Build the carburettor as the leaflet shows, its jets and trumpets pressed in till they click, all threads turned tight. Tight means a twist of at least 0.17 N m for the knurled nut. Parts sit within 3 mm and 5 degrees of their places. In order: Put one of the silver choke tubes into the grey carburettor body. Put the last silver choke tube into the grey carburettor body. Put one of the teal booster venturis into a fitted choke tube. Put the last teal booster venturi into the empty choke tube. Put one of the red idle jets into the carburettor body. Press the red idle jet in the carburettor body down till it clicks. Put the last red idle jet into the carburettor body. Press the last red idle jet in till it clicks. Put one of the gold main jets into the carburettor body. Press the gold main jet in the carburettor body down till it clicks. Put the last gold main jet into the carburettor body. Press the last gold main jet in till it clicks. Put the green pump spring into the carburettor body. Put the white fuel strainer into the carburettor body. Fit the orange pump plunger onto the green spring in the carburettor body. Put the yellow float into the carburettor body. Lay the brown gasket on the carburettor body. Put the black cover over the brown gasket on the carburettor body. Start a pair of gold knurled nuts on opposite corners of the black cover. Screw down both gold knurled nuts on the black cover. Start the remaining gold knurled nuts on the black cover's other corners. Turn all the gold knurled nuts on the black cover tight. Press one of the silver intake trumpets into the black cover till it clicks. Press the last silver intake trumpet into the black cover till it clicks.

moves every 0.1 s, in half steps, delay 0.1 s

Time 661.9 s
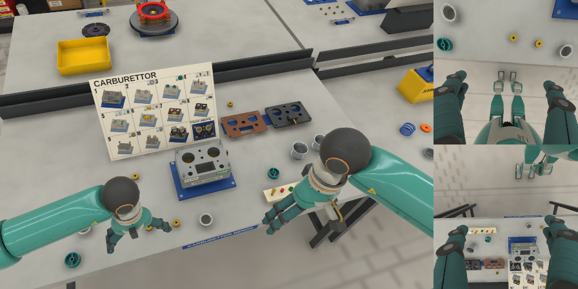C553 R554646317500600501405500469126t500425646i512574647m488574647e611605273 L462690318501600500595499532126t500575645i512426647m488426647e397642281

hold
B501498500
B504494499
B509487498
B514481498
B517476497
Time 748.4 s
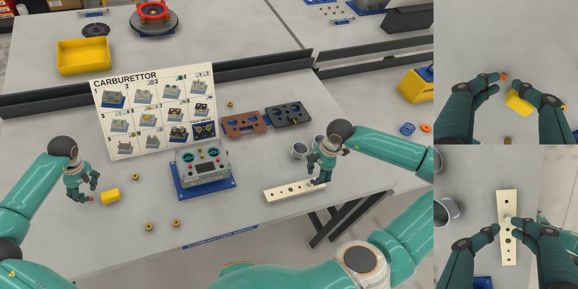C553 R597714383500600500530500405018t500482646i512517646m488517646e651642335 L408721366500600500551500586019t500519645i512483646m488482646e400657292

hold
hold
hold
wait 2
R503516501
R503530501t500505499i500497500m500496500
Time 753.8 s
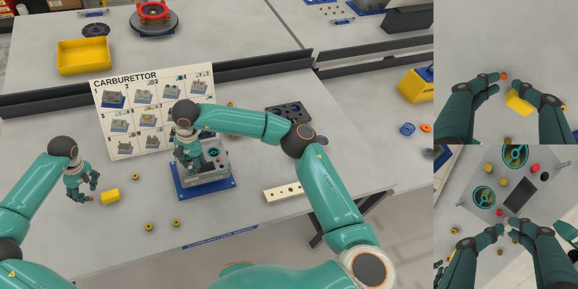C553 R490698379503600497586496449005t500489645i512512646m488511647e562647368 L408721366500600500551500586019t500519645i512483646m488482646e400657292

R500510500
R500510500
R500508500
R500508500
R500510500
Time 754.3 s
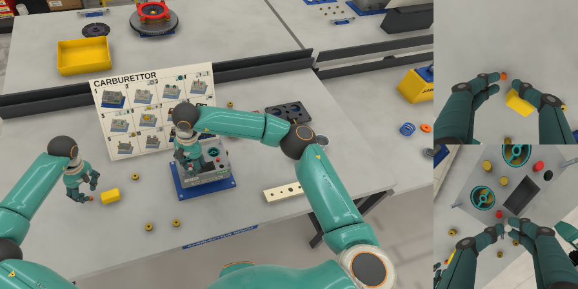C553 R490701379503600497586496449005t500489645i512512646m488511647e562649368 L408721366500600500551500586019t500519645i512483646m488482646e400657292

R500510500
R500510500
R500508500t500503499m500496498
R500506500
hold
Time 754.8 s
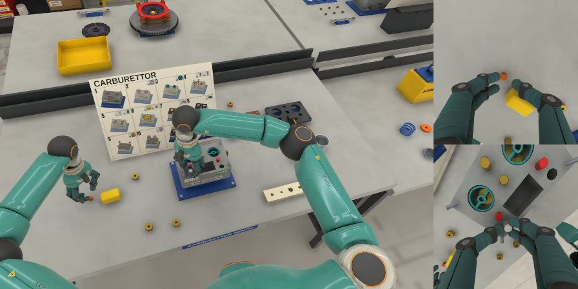C553 R490703379503600497586496449005t500489645i512512646m488511647e562650368 L408721366500600500551500586019t500519645i512483646m488482646e400657292

hold
Rt500503499i500499500m500498499
Rt500502500m500499500
Rt500501500m500499500
Rt500499500i500501500m500501500
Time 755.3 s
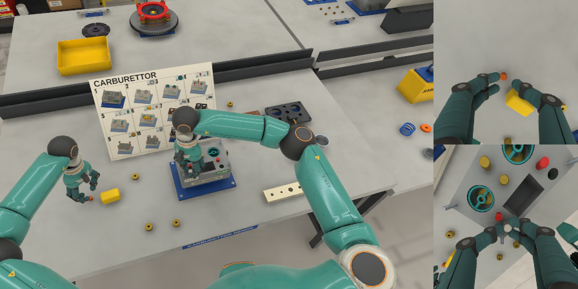C553 R490704379503600497586496449006t500488645i512512647m488511646e562650368 L408721366500600500551500586019t500519645i512483646m488482646e400657292

Rt500498500i500502500m500502500
Rt500497500i500504500m500503500
Rt500495500i500505500m500504500
Rt500494500i500505500m500506500
hold
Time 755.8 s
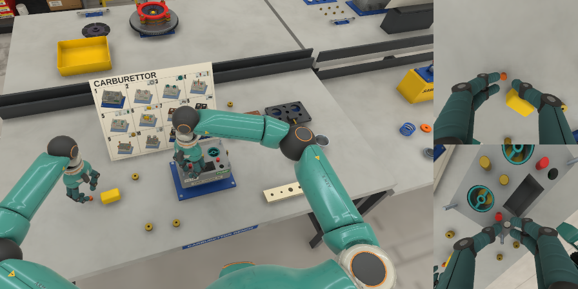C553 R490704379503600497586496449014t500484646i512516647m488515647e562650368 L408721366500600500551500586019t500519645i512483646m488482646e400657292

Rt500497500
hold
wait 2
R507476501500502500500t500492500i500508500m500508500
R522452502500508500500t500484500i500516500m500516500
R554452504502520499500t500479500i500522500m500522500
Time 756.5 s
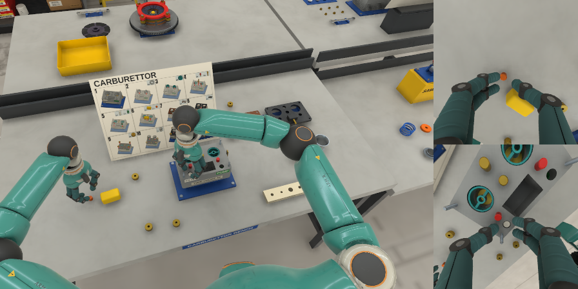C553 R491702379503600497585496448024t500478646i512520647m488520647e562649368 L408721366500600500551500586019t500519645i512483646m488482646e400657292

R587464506502534499500
R605476509502548499500
R611484509502558499500
R611490507502564499500m500501500
R611498507502566499500
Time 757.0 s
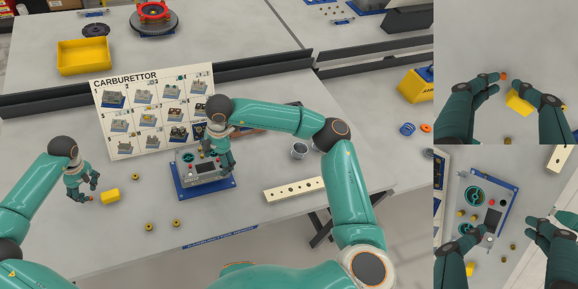C553 R514693381501600498561498421066t500458646i512541647m488541647e586644371 L408721366500600500551500586019t500519645i512483646m488482646e400657292

R610504509502564499500
R610510509500560500500
R607520508500548500500e600494466
R600528507500536500500
R580538504500524500500
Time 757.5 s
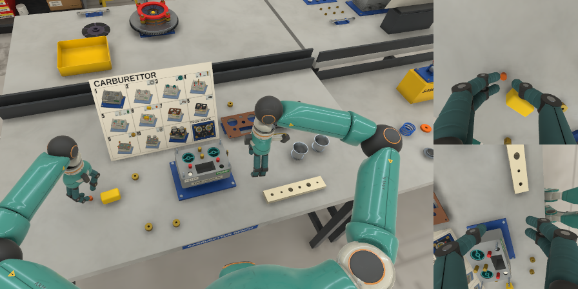C553 R548695383500600499505499400067t500458646i512542647m488542647e621643362 L408721366500600500551500586019t500519645i512483646m488482646e400657292

R558544504500516500500
R534540503500508500500
R514532503
R503518501
hold
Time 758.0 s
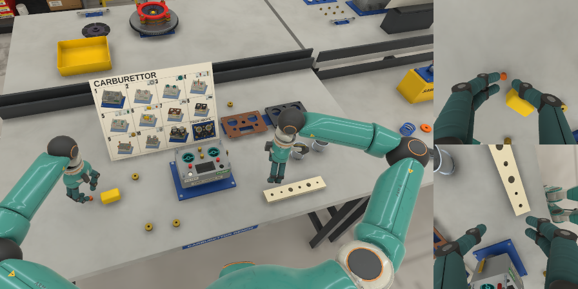C553 R559705383500600499495499400067t500458646i512542647m488542647e629646358 L408721366500600500551500586019t500519645i512483646m488482646e400657292

R500500500
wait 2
L499504498
L499508498
L499510498
L499512498
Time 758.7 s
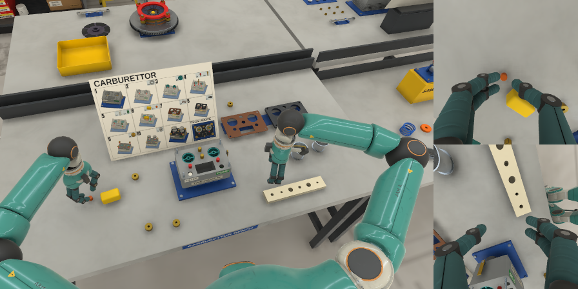C553 R559706383500600499495499400067t500458646i512542647m488542647e629646359 L408722366500600500551500586019t500519645i512483646m488482646e400657291

L499512498
L500510500
L500510500
L500512500
L500512500
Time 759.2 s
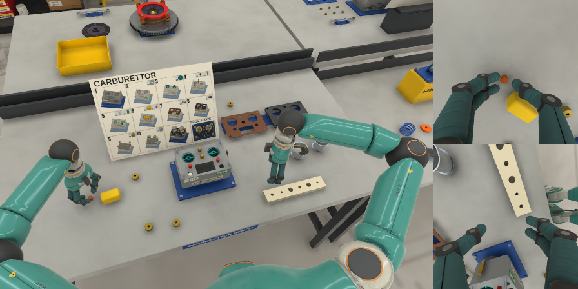C553 R559705383500600499495499400067t500458646i512542647m488542647e629646359 L408725366500600500551500586019t500519645i512483646m488482646e400658291

L500510500
L502510499
L502510499
L500510500
L500510500
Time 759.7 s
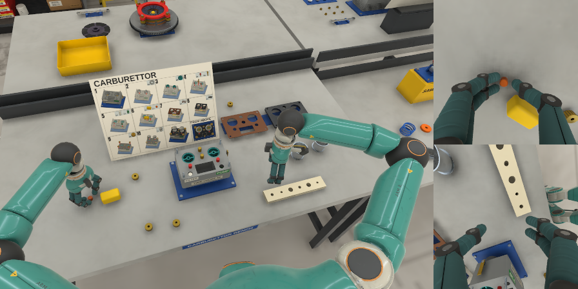C553 R559705383500600499495499400067t500458646i512542647m488542647e629646359 L408728366500600500551500586019t500519645i512483646m488482646e400659292

L500500500
hold
Lt500500501
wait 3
L500498500t500498500i500501500m500501500
Lt500495500i500504500m500505500
L500498500t500495500
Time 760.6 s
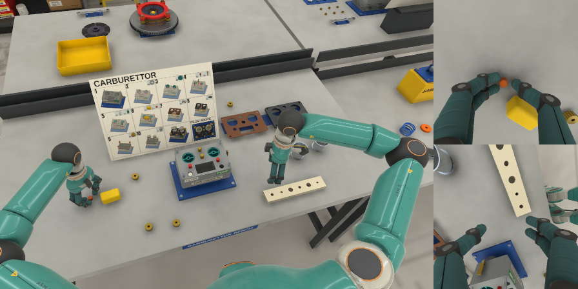C553 R559706383500600499495499400067t500458646i512542647m488542647e629646359 L408728366500600500551500586019t500518646i512483646m488482646e400660292

Lt500495500i500504500m500505500
L500498500t500495500i500504500m500505500
Lt500495500i500504500m500505500
Lt500499500i500505500m500501500
Lt500497498i500502499m500502499
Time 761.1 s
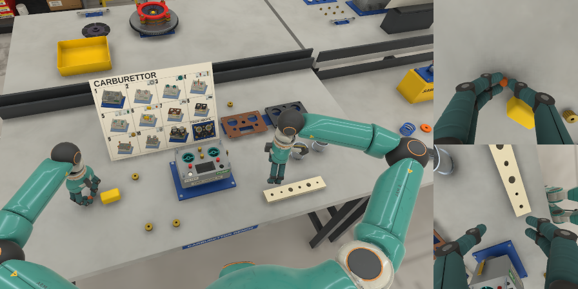C553 R559705383500600499495499400067t500458646i512542647m488542647e629646359 L408727366500600500551500586006t500511646i512487647m488488647e400659292

Rt500496500i500504500m500504500 L500496500t500495497i500503498m500503498
Rt500487500i500512500m500513500 L507472501t500495498i500501499m500502499
Rt500480500i500520500m500520500 L519446503i500503499m500502499
Rt500475500i500522500m500525500 L545430510
Ri500518499 L571426516
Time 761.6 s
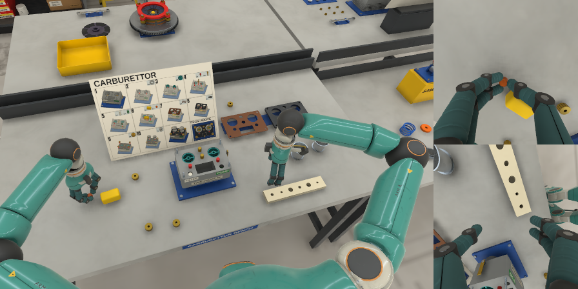C553 R559705383500600499495499400089t500446646i512553647m488553647e629646359 L410721366500600500551500586005t500510645i512488647m488489646e400657292

Rt500490499 L590432519
L602442521
Ri500502500 L609450523
L610454522498502501500
L611460524i500504499
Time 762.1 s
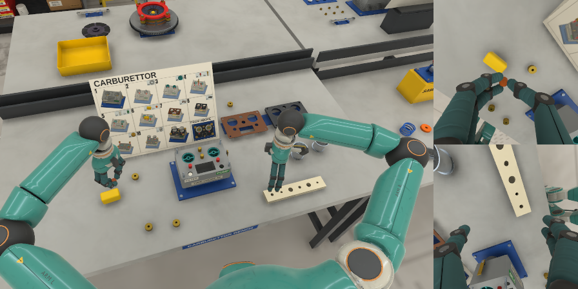C553 R559705383500600499495499400126t500428645i512571646m488571647e629646359 L438702371500600500551500586005t500510645i512488647m488489646e408651305

L614464525e553480561
L616470524m500503499
L616474524500502500500
L616478524
L618480523
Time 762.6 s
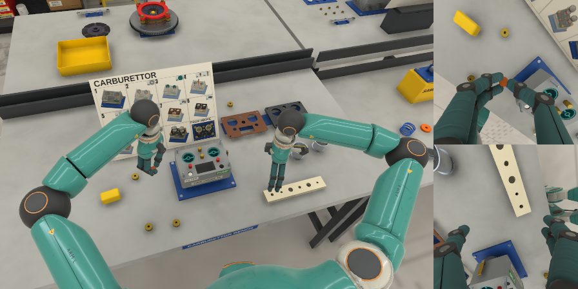C553 R559705383500600499495499400126t500428645i512571646m488571647e629646359 L467694377499600499552502585005t500511646i512488647m488489646e422647319

L618486523
L618492523500500500500
L618502523
L615512522
L599526520
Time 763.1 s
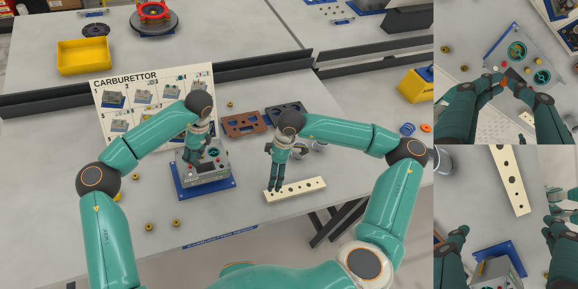C553 R559705383500600499495499400126t500428645i512571646m488571647e629646359 L503692383499600498552503585005t500511646i512488647m488489646e452645334

L576536517
L542540509500502500500i500504498
L517534504
L505520502
hold
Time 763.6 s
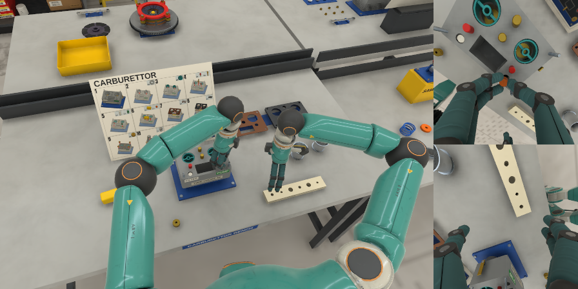C553 R559705383500600499495499400126t500428645i512571646m488571647e629646359 L517700386498600498553503585005t500511646i512488646m488489646e463649337

hold
hold
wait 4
L503502501500498500500
L503504501
L502506499
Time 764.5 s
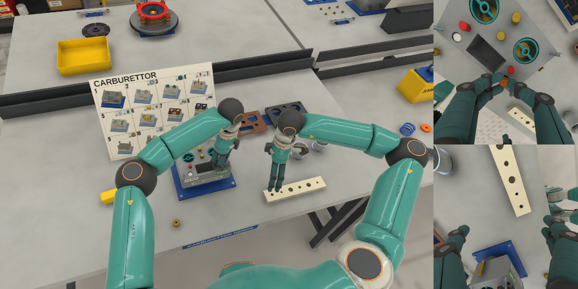C553 R559705383500600499495499400126t500428645i512571646m488571647e629646359 L518701386499600498553502585005t500511646i512488646m488489646e463650337

L500506500
L500508500
L500508500
L500508500
L500506500
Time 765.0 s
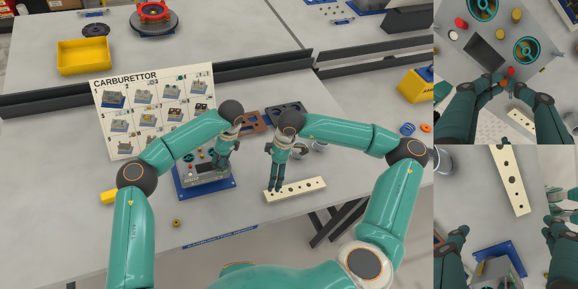C553 R559705383500600499495499400126t500428645i512571646m488571647e629646359 L518703386499600498552502585005t500511646i512488646m488489646e463651337

L500500500
hold
hold
hold
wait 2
Lt500497499i500503499m500502500
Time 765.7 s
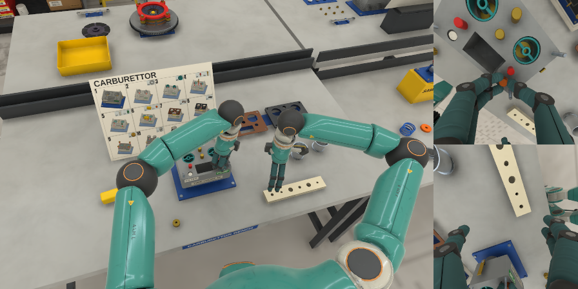C553 R559705383500600499495499400126t500428645i512571646m488571647e629646359 L518703386499600498552502585005t500510645i512488646m488489646e463651337

Lt500499500i500501500m500501500
Lt500501500i500499500m500499500
Lt500503500i500498500m500498500
Lt500504500i500497500m500496500
Lt500506500i500495500m500495500
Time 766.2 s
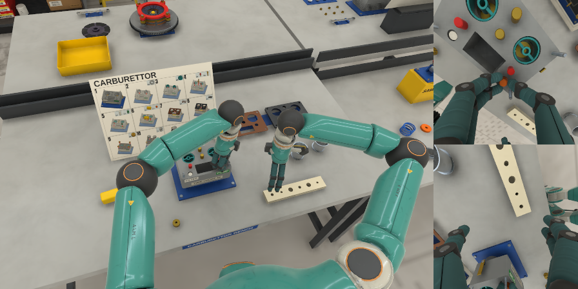C553 R559705383500600499495499400126t500428645i512571646m488571647e629646359 L518703386499600498552502585008t500512646i512486647m488488647e463651337

Lt500512500i500490500m500490500
Lt500513500i500494500m500493500
Lt500511500i500496500m500495500
Lt500507500
hold
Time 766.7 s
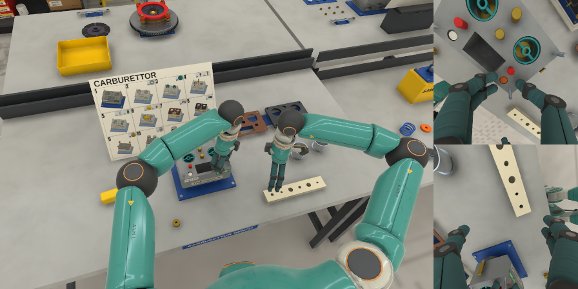C553 R559705383500600499495499400126t500428645i512571646m488571647e629646359 L518703386499600498552502585031t500526645i512478647m488479647e463651337

Lt500501500
hold
Lt500498500
hold
L497498499t500497500
L495492493502500499500t500497500
L493486488t500497500
L488488481502500499500
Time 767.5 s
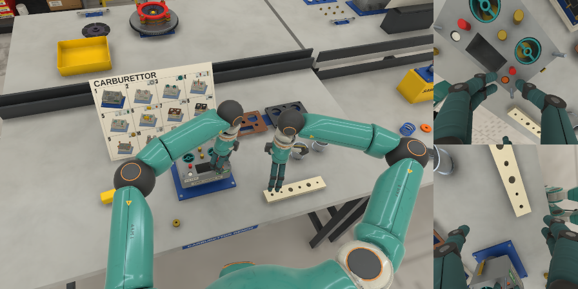C553 R559706383500600499495499400126t500428645i512571646m488571647e629646359 L517702385499600499552502585030t500525645i512478647m488478647e462650337

L484494476501500497500
L484502476501500497500
L486504482502500499500
L493506492
L497510499
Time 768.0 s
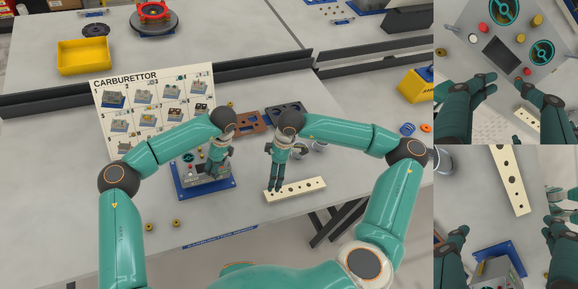C553 R559705383500600499495499400126t500428645i512571646m488571647e629646359 L513701380500600501552499585028t500523645i512478647m488478647e453650335

L500512500
L502512499
L502512499
L500510500
L500510500
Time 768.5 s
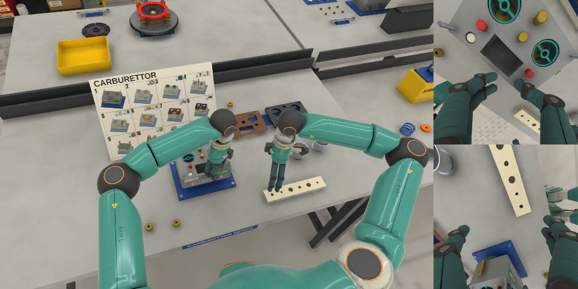C553 R559705383500600499495499400126t500428645i512571646m488571647e629646359 L514703380500600501552499585028t500523645i512478647m488478647e453651335

Lt500501501
L499502498
L501496497
L502486499t500501501
L504480505
L508480514
